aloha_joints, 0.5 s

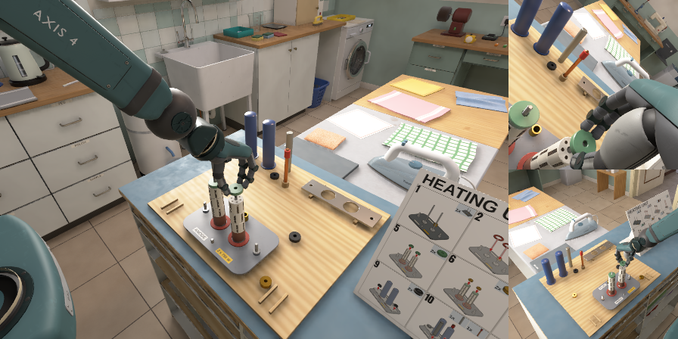R joints 5 6 136 1 -2, 493 -23 202, 0 -2 -100, 100 -6 0, 27, tips 15 25 125, 24 66 126, 7 67 125. Torso joints 709. Base. Camera 204 -392 592, 55 58 -60, 72 -69 -2
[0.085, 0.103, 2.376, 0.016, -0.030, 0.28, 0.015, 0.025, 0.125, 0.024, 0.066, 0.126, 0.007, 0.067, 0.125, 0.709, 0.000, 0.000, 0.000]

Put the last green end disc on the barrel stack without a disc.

[0.085, 0.116, 2.378, 0.000, -0.029, 0.12, 0.016, 0.032, 0.124, 0.023, 0.062, 0.125, 0.006, 0.065, 0.125, 0.709, 0.000, 0.000, 0.000]
